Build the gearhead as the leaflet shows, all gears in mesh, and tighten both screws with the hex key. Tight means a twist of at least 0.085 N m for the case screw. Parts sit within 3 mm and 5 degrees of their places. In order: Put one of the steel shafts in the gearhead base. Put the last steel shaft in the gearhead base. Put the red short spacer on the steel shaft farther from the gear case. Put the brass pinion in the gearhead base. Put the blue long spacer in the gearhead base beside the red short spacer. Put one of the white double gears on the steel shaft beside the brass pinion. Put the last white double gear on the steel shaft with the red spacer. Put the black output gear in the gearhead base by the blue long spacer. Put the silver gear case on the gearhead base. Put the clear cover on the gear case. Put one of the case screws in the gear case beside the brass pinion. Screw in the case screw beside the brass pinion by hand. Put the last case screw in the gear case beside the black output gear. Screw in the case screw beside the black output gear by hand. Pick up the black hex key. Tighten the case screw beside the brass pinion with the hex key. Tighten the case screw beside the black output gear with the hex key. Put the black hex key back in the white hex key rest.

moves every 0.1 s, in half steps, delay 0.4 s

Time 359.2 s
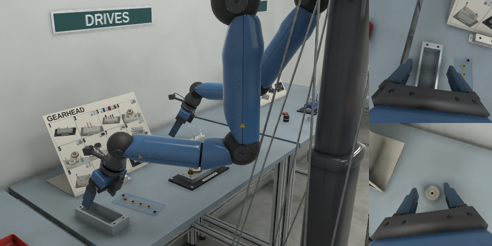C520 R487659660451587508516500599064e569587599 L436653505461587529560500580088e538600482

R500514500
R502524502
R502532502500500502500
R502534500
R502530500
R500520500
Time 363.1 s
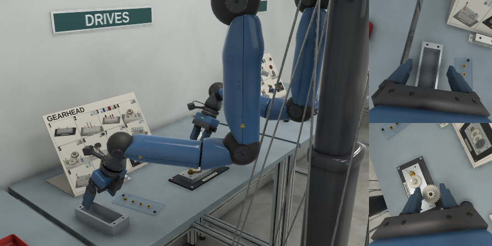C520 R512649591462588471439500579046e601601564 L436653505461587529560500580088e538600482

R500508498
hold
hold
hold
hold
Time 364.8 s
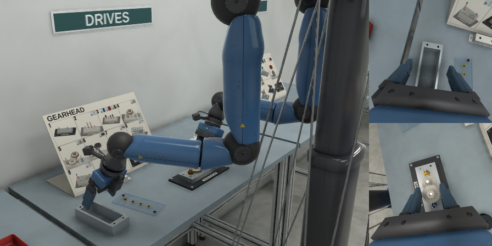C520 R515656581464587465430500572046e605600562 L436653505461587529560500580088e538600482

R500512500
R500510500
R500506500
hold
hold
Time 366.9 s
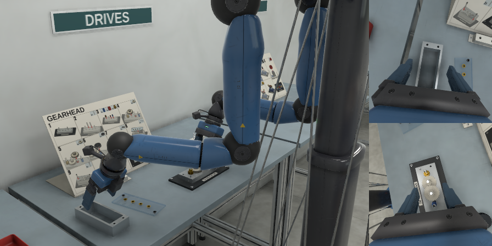C520 R515654582464586465430500572059e606600562 L436653505461587529560500580088e538600482

R488514602502546498500
R488514604502546500500
R489516595502544500500
R489518585502540500500
R490522569502530502500
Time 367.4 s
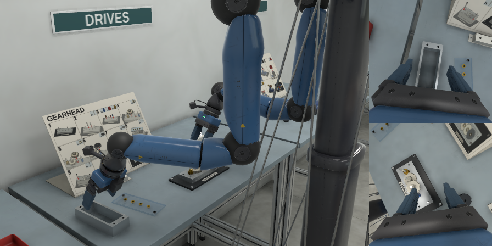C520 R513650601459588477453501588064e600601566 L436653505461587529560500580088e538600482

R494524546502520502500
R498522523500512502500
R499516508
R500508502
hold
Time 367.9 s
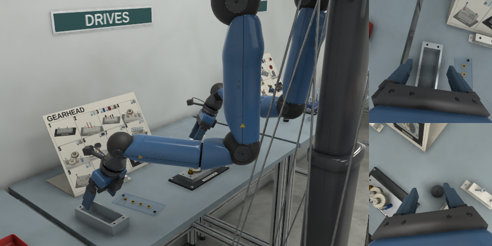C520 R510654624454589494488501599064e594600572 L436653505461587529560500580088e538600482

hold
hold
R500506500
R500514498
R500524498
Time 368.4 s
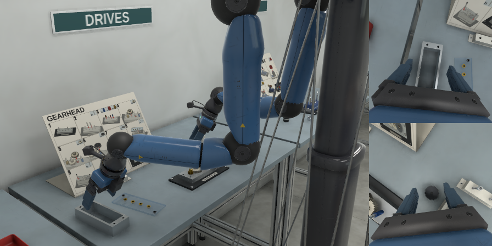C520 R509659629453588497495500600064e593600573 L436653505461587529560500580088e538600482

R502532500502500500500
R502534500
R500532500
R500522500
R500512500
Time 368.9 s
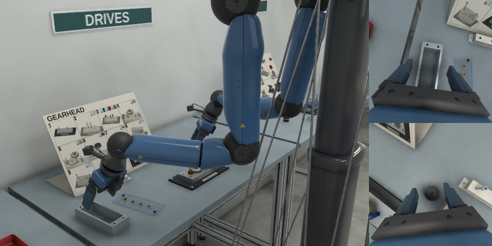C520 R509663628453588497495500600064e593600574 L436653505461587529560500580088e538600482

hold
hold
R502500500500500500472
hold
hold
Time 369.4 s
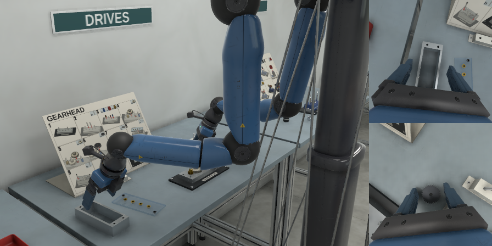C520 R509670629453588498495500600064e592599574 L436653505461587529560500580088e538600482

hold
hold
hold
hold
hold
R500492500
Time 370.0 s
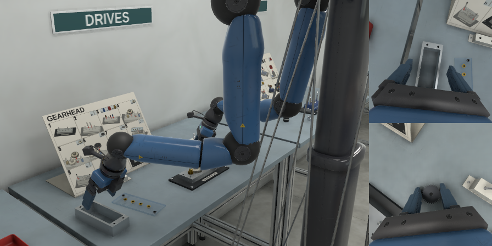C520 R510670628453588498495500600047e592599574 L436653505461587529560500580088e538600482

R500484498
R501472494500498500500
R503460485500492498500
R510456466501480496500
R514456445501470496500
R519460423500460498500
R522464409500450498500
R525468402500446498500
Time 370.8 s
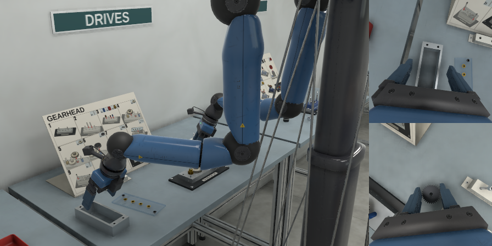C520 R510665627453588497494500600047e593600573 L436653505461587529560500580088e538600482

R527468404498446500500
R525476412496452503500
R519484423494458503500
R513496445494470503500
R509508468496482503500
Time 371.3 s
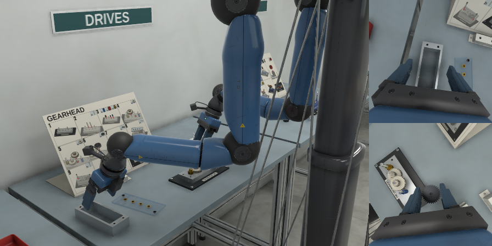C520 R515654608460590483459499591047e600601566 L436653505461587529560500580088e538600482

R505512483498490502500
R501510496
R500506500
hold
hold
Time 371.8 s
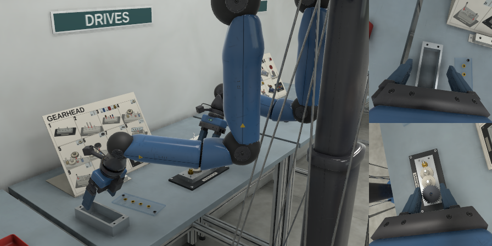C520 R520650588468588466427500569047e605601562 L436653505461587529560500580088e538600482

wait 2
R500502500
R500506500
R500508500
R502508500
R502508500
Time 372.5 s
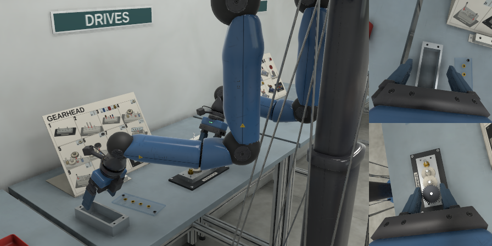C520 R520652587468588465426500568047e605600562 L436653505461587529560500580088e538600482

R500510500
R500510500
R500508500
R500508500
R500510500
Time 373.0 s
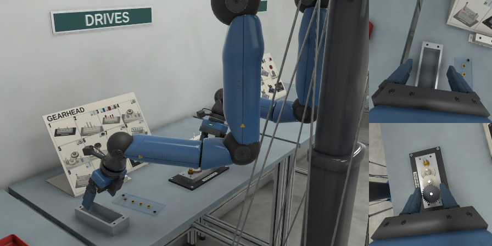C520 R520655587468588465426500568047e605600562 L436653505461587529560500580088e538600482

R500508500
hold
hold
R500500500
hold
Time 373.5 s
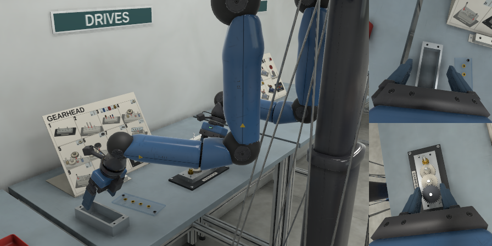C520 R520658587468588465426500567047e605600562 L436653505461587529560500580088e538600482

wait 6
R500500500500500500514 L500504502
R500500500500500500513 L500512502
L500520500
L500528498
L502538500
R500498500 L502540500
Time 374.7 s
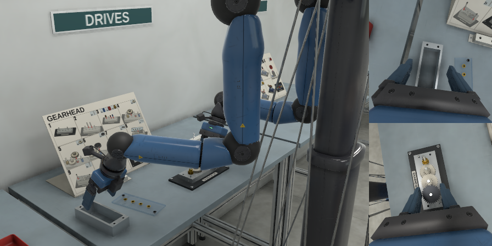C520 R520658587468588465426500568047e605600562 L436653505461587529560500580088e538600482

R500494500 L500534500
R500488500 L500528500
R502480500 L500518500
R502470500 L500510500500500500470
R500466500
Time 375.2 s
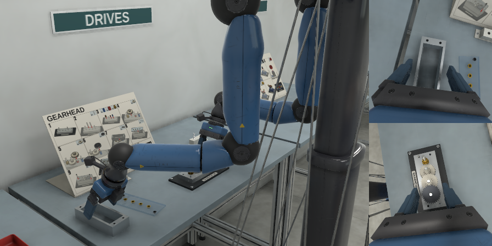C520 R520658587468588465426500568060e605600562 L436662505461587529560500580088e538600482

R500468500
R500474500
R500484500
R500492500
hold
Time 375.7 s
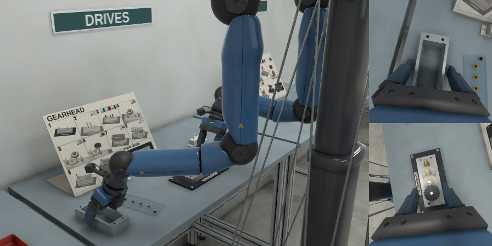C520 R520651587468588466426499568060e605600562 L436667505461587529560500580088e537600482

hold
hold
R506502509502506498500 L500492500
R512502522502514498500 L502482500
R524502542504526497500 L500462500
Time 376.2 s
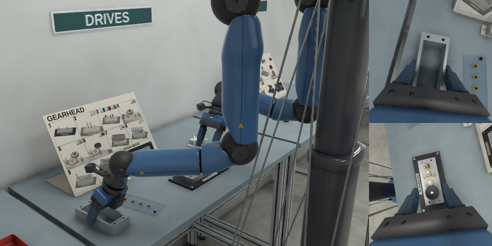C520 R520647587468588465426500568060e605600562 L436667505461587529560500580068e537600482

R535504559503536495500 L503446504500502500500
R544506573503548495500 L510426508500504498500
R548506585504556497500 L515414514498508498500
R550506589504558499500 L524416522496512499500
R550506589502558500500 L534428532493518497500
R548506589501556504500 L547450548493528497500
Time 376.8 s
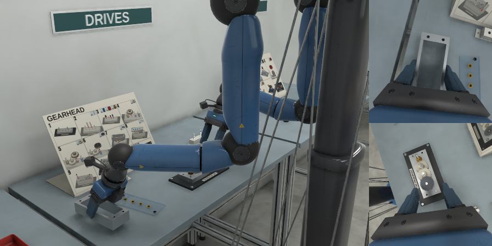C520 R525648596465590473440500580060e607600560 L436660506462588529561500580068e538600482

R548506589501556506500 L560470562493536495500
R545506579501550508500 L571486569491540494500
R538504566501542508500 L576496574491544494500
R527502548499530506500 L579500577495548495500
R515500530501518504500 L578498575497548494500
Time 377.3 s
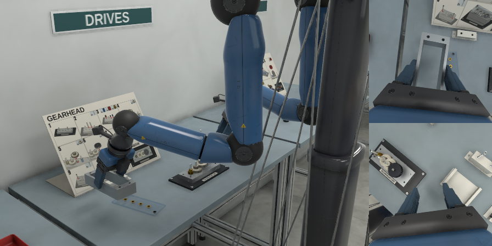C520 R539650620456590496490499600060e608600555 L445640513468590530572502569068e541600481

R508500513500508502500 L578498575497546494500
L578498575499546494500
R500500502 L579498577501548496500
L579498577503548495500
L578498575505548495500
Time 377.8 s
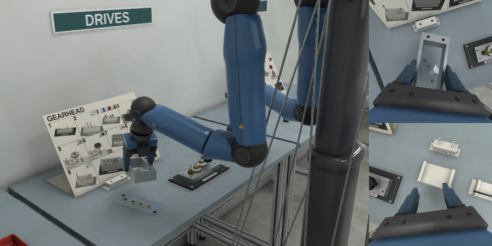C520 R548650636452587512524500597060e606600555 L465639534486594533594502533068e542600477

L578498575507548495500
L579496577507548495500
L578496575509546496500
L576500574511544496500
L572506571513542496500
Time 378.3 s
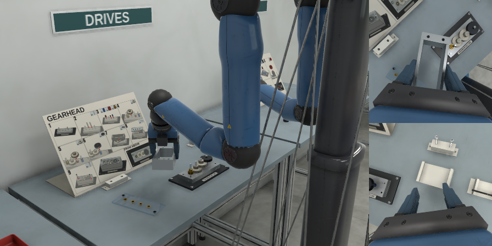C520 R548651637452587512525500597060e606600555 L487639554505594535599499489068e537600476

L564520562511536496500
L552534550509528496500
L535540534508518497500
L520540519506510499500
L508528509
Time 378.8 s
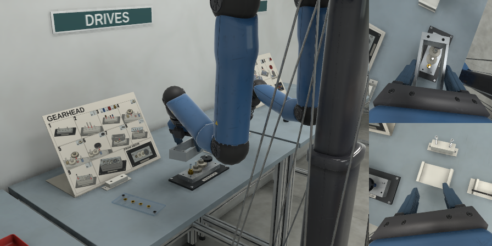C520 R548651637452587512525500597060e606600555 L508640575524590536585498448068e531601484

L500514502502502500500
L500506500
hold
hold
hold
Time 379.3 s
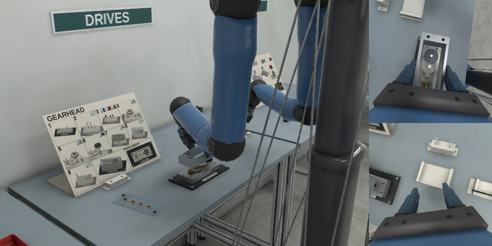C520 R548651637452587512525500597060e606600555 L517650583531588537576500435068e529600488

hold
hold
hold
L500496498
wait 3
L500498498
L498500498502500500500
L498502498
L500506498
L500508500
L500508500
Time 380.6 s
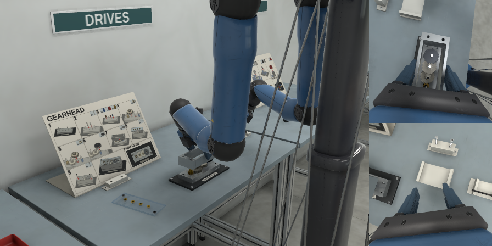C520 R548651637452587512525500597060e606600555 L517651583532587537576500435068e529600488

L500506500
L500506500
L500508500
L500508498
L500508498
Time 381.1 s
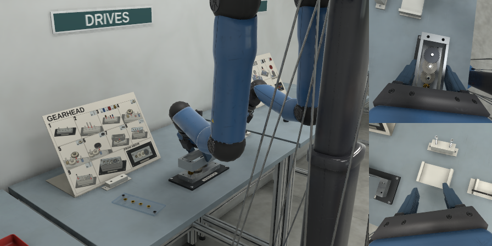C520 R548651637452587512525500597060e606600555 L516653583532587538576501435068e529600487

L500508500
L500506500
L500506500
L500508498
L500508498
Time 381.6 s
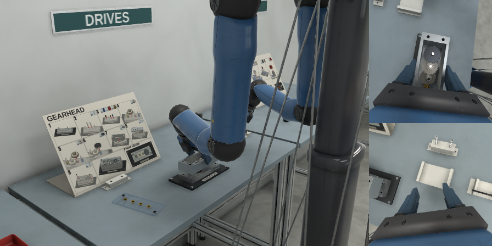C520 R548651637452587512525500597060e606600555 L516656583532587538576500435068e529600487

L500508500
L500508500
L500504500
hold
hold
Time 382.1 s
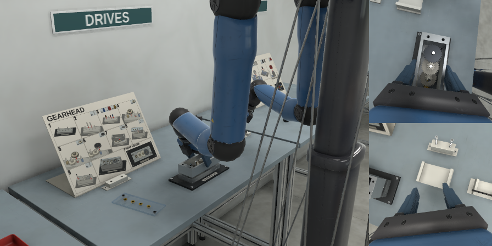C520 R548651637452587512525500597060e606600555 L516659583532587537576500435068e529600488

L500502500502500500514
L500500500502500500513
hold
hold
hold
hold
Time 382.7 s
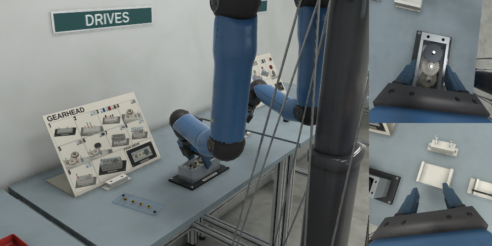C520 R548651637452587512525500597060e606600555 L516660583532587537576500435068e529600488

hold
L502492500
L500482500
L500466498
L497454496498502500500
L487454486499508506500
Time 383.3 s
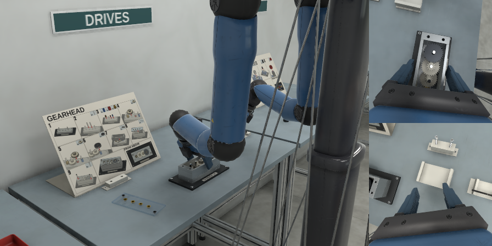C520 R548651637452587512525500597060e606600555 L516660583532587538576501435081e529600488

L473460472500516512505
L453476452499528518500
L437490434498540525500
L427498424497548529500
L423502420495552531500
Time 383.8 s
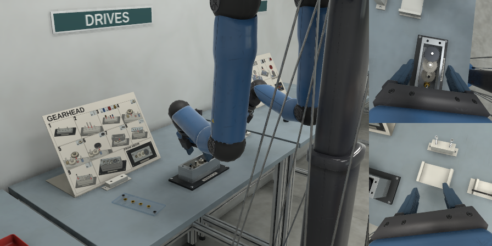C520 R548651637452587512525500597060e606600555 L515651581531588537574502433081e530600487

L420502419493556530500
L420504417493558528500
L420502419492560526500
L420502417488560524500
L422504418488558523500
